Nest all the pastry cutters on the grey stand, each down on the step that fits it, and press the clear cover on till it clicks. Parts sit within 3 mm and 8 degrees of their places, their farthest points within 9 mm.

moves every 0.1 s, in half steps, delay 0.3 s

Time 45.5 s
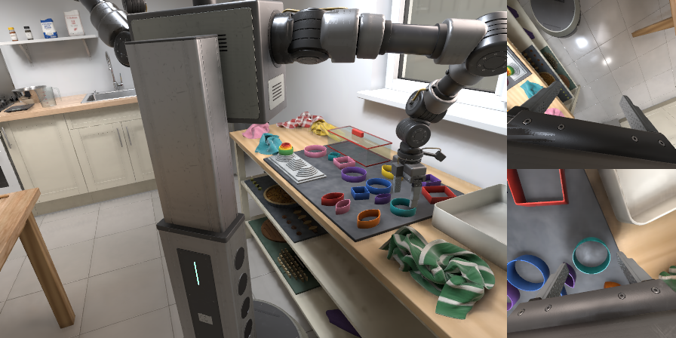C524 R609633469500600500509500400089e625518429 L388525598500600500408500539110e356446544

R500520500
hold
hold
R500500500500502502482
hold
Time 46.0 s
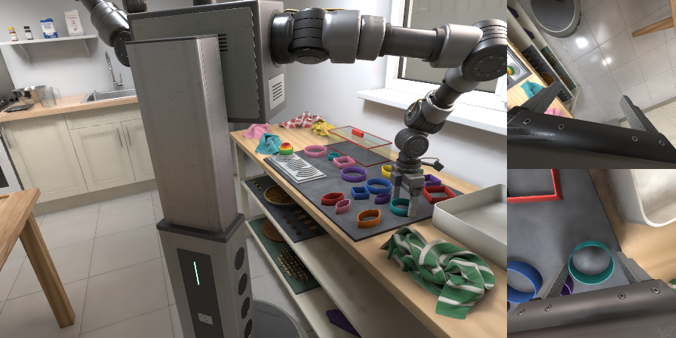C524 R609641469500600500509500400089e626522434 L388525598500600500408500539110e356445544

R502500500500500500500
hold
R500498500
R498488500
R496472504500500500494
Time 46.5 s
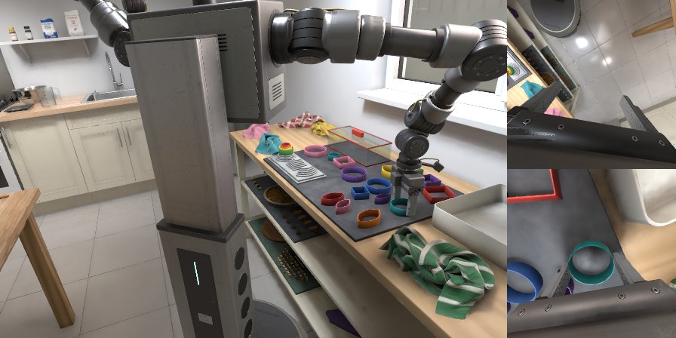C524 R609641469499600500508500400075e626522434 L388525598500600500408500539110e356445544

R488452518
R476438534500498500500
R463438556500496500500
R449448576500494500500
R441462591500494500500
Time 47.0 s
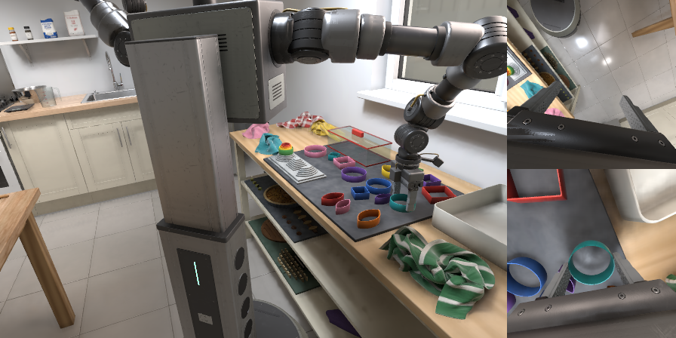C524 R608636470500600500508500400075e626520432 L388525598500600500408500539110e356445544

R437474595500494500500
R437484595498494500500e501514626
R437488595500494500500e489510634
R437488593500494500500
R437490593500494502500
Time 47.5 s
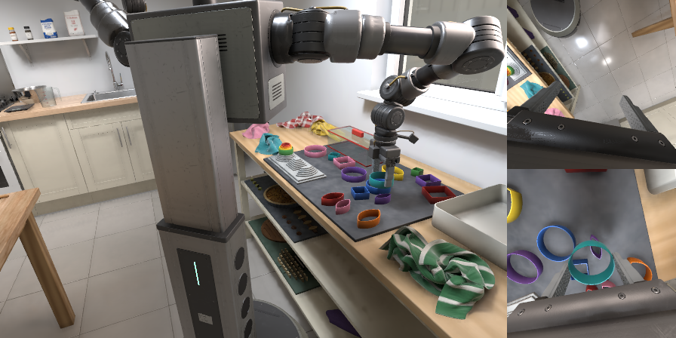C524 R596624489500600500513500401075e627521448 L388525598500600500408500539110e356445544

R437490595500494502500
R437490597500494500500
R437490595500494500500
R435490595500494500500e447496609
R437490593500494500500
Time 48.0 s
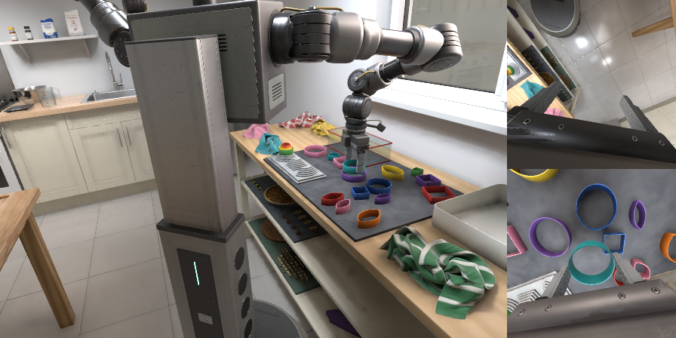C524 R580621513499600500518500402075e622523480 L388525598500600500408500539110e356446544

R437490595502494500500
R437490595502494500500
R437490595500494500500
R437490595500494500500
R437490595500494500500
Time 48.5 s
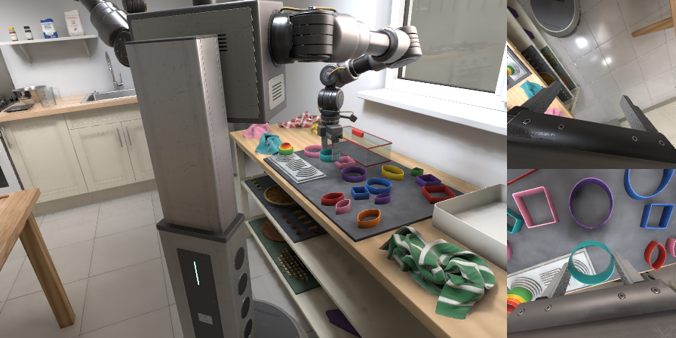C524 R563619537499600500523500403075e609523507 L388525598500600500408500539110e356445544

R437490595502494500500
R437490595502494500500e413488567
R437492595502494500500
R437494595502494500500
R441498589502494500500
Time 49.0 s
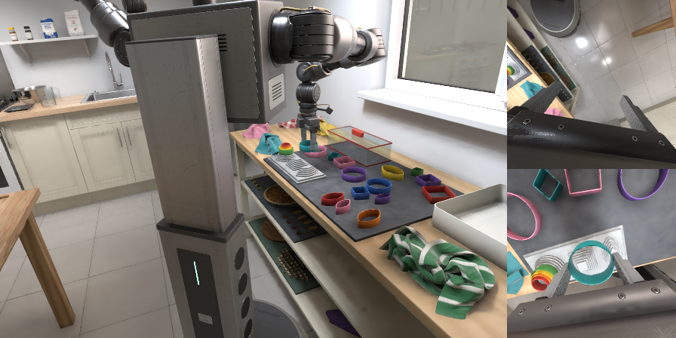C524 R547617561499600499528500404075e590523526 L388525598500600500408500539110e356445544

R447502581
R461508558500496500500
R474512538
R490508518
hold
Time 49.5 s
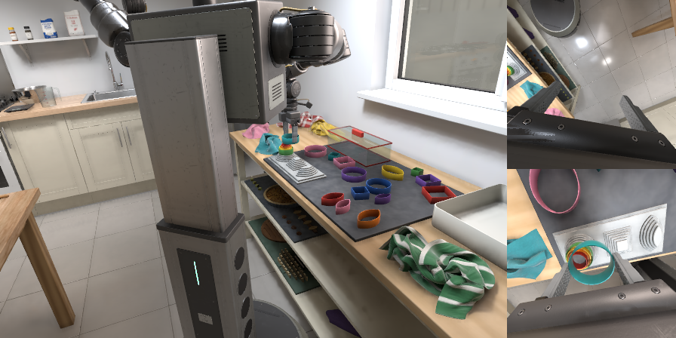C524 R532616584499600500533500405075e565521539 L388525598500600500408500539110e356446544

hold
R502500498
hold
R500510500
R500528498
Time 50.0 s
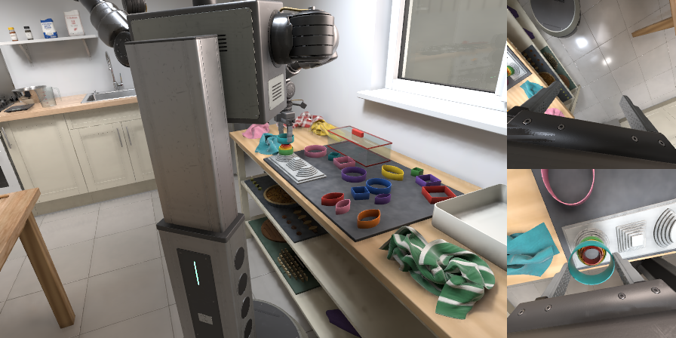C524 R528617589499600500534500406075e557523542 L388525598500600500408500539110e356446544

R500542498
R500546498
R500544500
R500542500
R500536500
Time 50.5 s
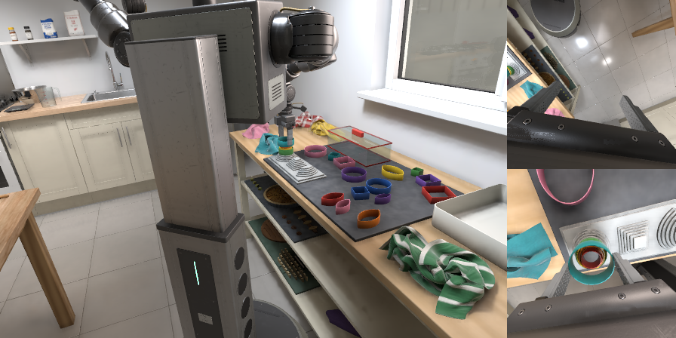C524 R528622589499600500534500406075e556526541 L388525598500600500408500539110e356446544

R500528500
R500518500
R500508500
hold
hold
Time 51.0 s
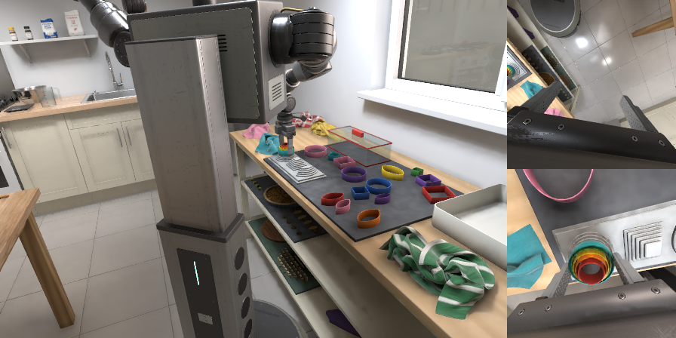C524 R528632589499600500534500406075e552533541 L388525598500600500408500539110e356446544

R500500498500500500510
R500500500500500500505
hold
hold
R500490498
R500470498
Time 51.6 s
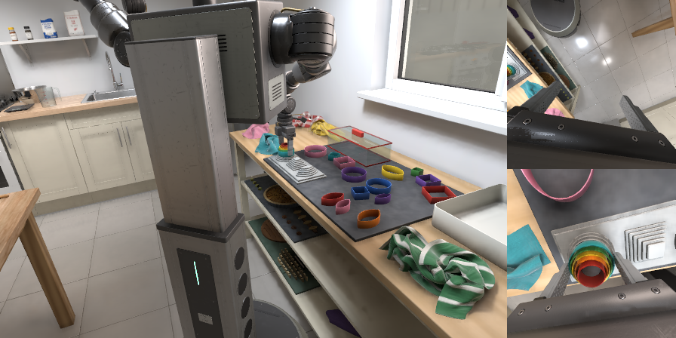C524 R528633589499600500534500406080e551534541 L388525598500600500408500539110e356446544

R508446492
R522426478
R542426456e594442481
R559444435500500500500
R573468421500500500518
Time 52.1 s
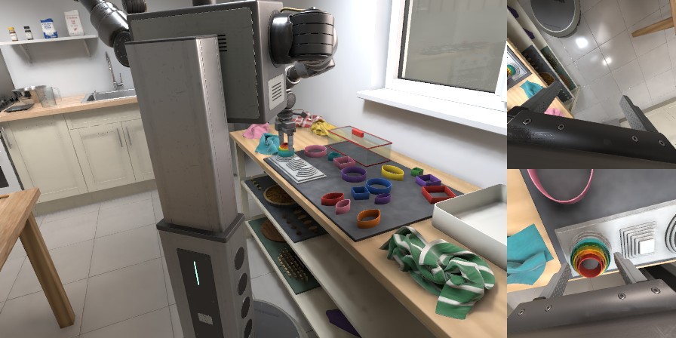C524 R529626588499600500534500406080e555530541 L388525598500600500408500539110e356446544

R579488413
R579502411
R579510411
R579516411e585500433
R579518413
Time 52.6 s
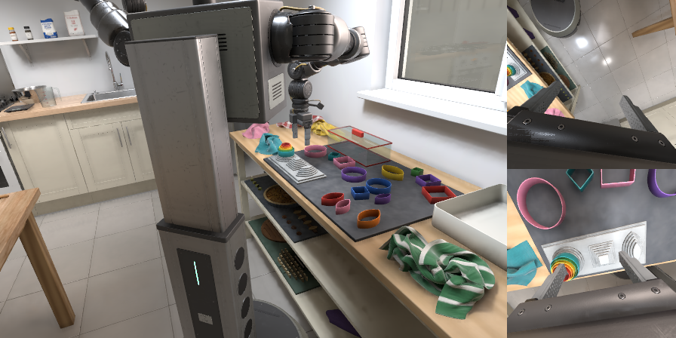C524 R545616570500600501534501406098e581521532 L388525598500600500408500539110e356445544

R577516413
R577516413
R577516413
R579516413500500498500
R579516415
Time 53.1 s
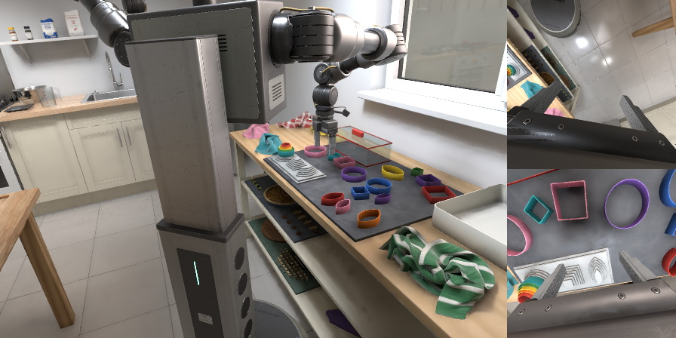C524 R565619548500600500534500406098e603521514 L388525598500600500408500539110e356446544

R577518413e549496406
R577520413
R577520415
R575526417
R569530423
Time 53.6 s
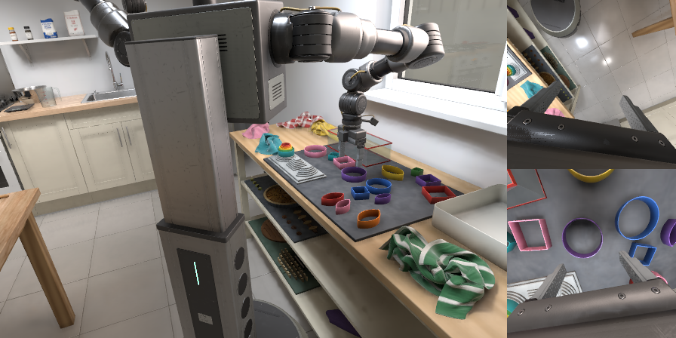C524 R585624526500600500534500406098e619522491 L388525598500600500408500539110e356446544

R555534439
R536532462
R518524482
R506512494
hold
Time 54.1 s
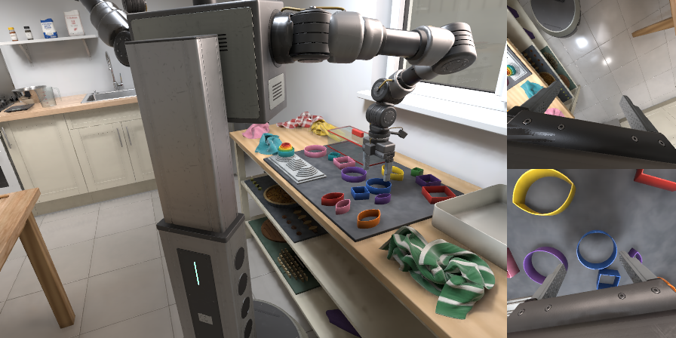C524 R602631508500600500534500406098e626523467 L388525597500600500408500539110e356445544

hold
R500498500
hold
hold
R500518500
R498534500
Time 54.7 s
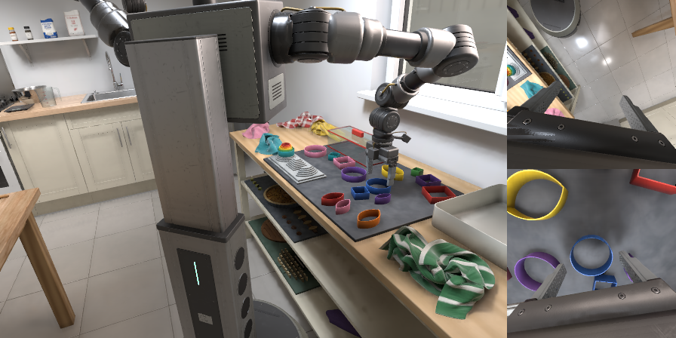C524 R603633507500600500534500406098e626524465 L388525598500600500408500539110e356445544

R498540500
R500534500e494514516
R500520500e496508512
hold
R500500500
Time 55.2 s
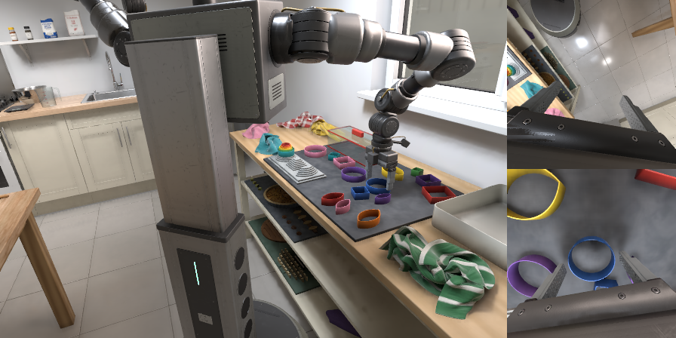C524 R603638507500600500534500406098e625527466 L388525598500600500408500539110e356445544

R500500500500500500482
hold
hold
hold
R500498500
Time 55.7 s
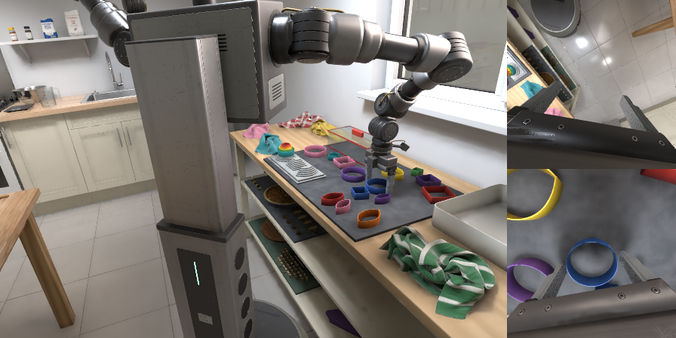C524 R603641507500600500534500406098e625528468 L388525598500600500408500539110e356446544

R500488500
R498472502500500500495
R486450516
R472436532
R452436552
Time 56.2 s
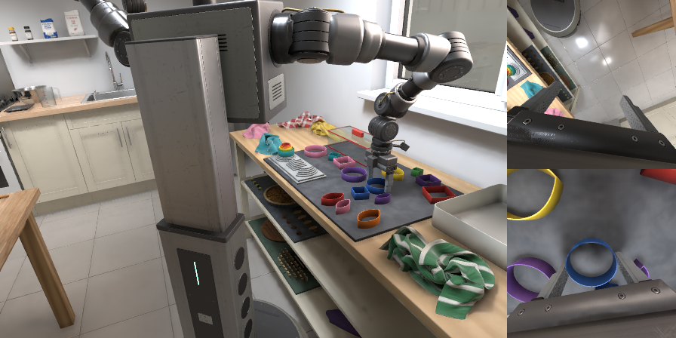C524 R603640507500600500534500406084e625528468 L388525598500600500408500539110e356446544

R437446569
R427460581e475488596
R423472585e465490606
R423480585
R423484585
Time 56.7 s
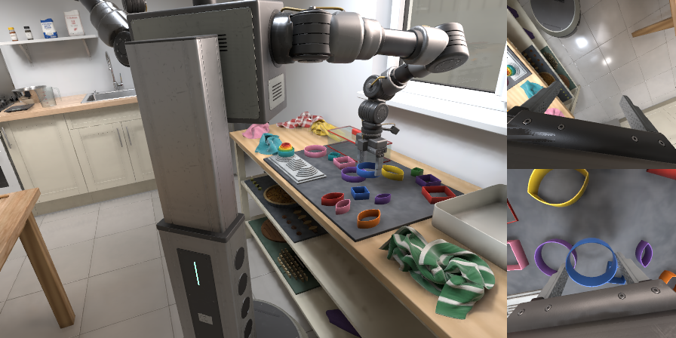C524 R595627516500600500534500406084e624523475 L388525598500600500408500539110e356445544

R423486585500500502500
R423486585
R423488585
R423488585
R421488587e423492585
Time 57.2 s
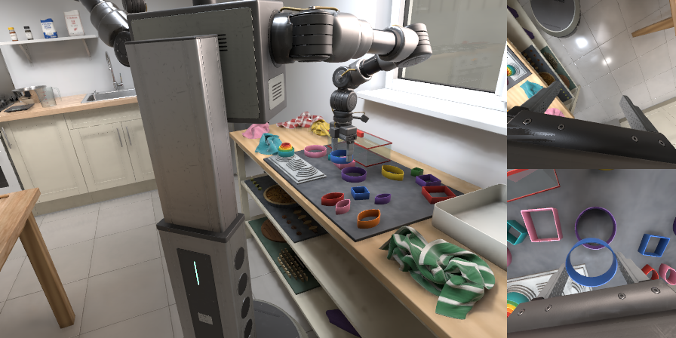C524 R575621538500600500534500406084e613522501 L388525598500600500408500539110e356445544

R423486585
R423486585
R423488585
R423490587
R423490585
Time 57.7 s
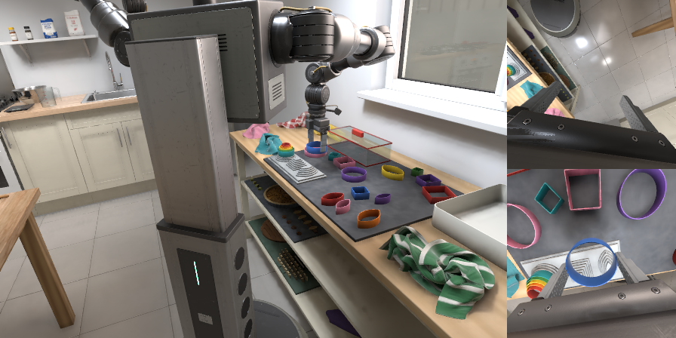C524 R555618560500600500534500406084e594521522 L388525598500600500408500539110e356445544

R427494579
R433498573
R451506554
R468510536
R486510516
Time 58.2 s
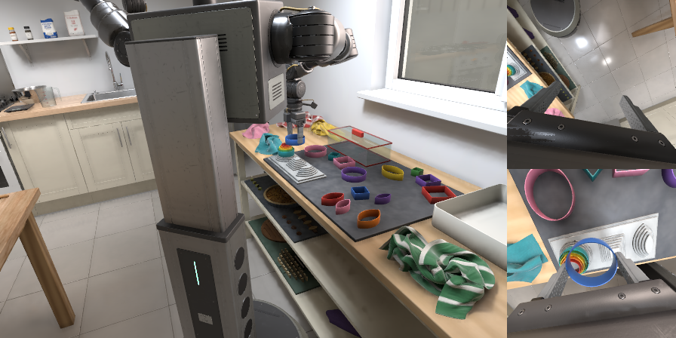C524 R536616581500600499534500406084e570521538 L388525598500600500408500539110e356445544

hold
R502500500
hold
hold
R502520500500500498500
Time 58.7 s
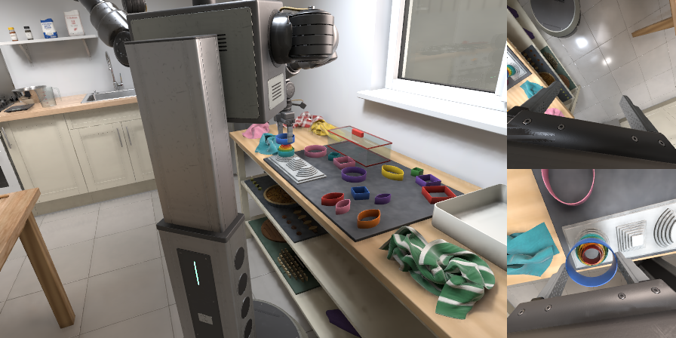C524 R528617589500600500534500406084e557523542 L388525598500600500408500539110e356445544

R502540498500500496500
R500552498
R500550500
R500546500502500500500
R502542500
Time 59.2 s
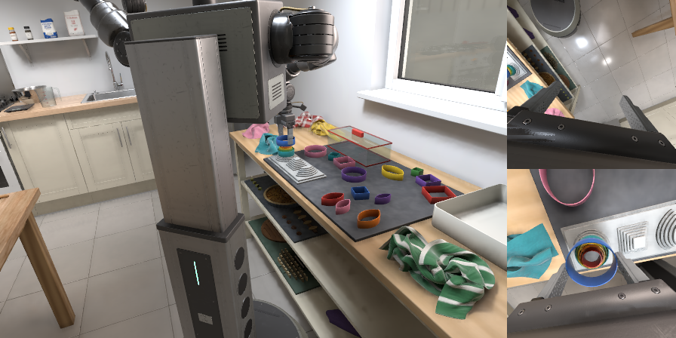C524 R528621589501600500534500406084e555526542 L388525598500600500408500539110e356445544

R500534500
R500524500
R500514500
hold
hold
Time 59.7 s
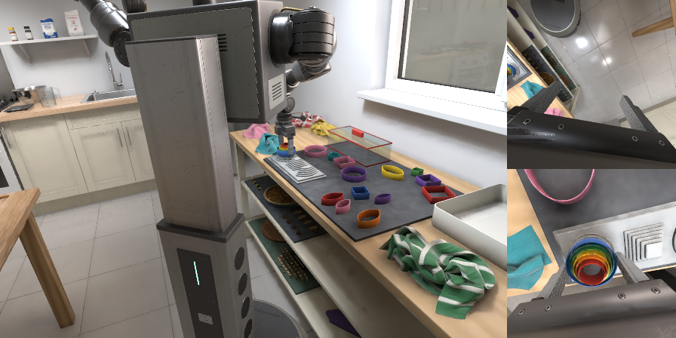C524 R529632589501600500534500406084e551533541 L388525598500600500408500539110e356445544

hold
R500498498500500500510
R500498500500500500505
hold
hold
hold
